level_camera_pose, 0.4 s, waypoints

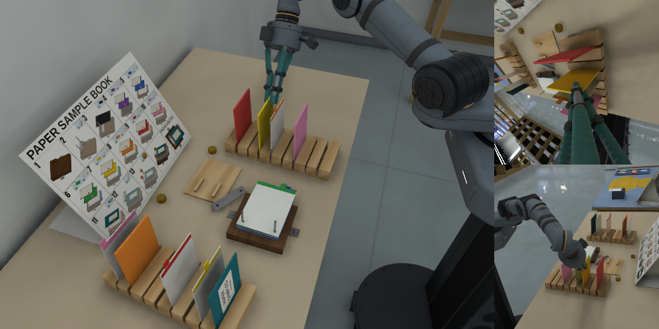R 65 684 921, -18 80 -57, -16 55 82, 10. Base. Camera 832, 0 72 70, 100 0 0
R516671480482580443484555582010 B500500500

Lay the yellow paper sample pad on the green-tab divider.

R515659478481577440483558580000
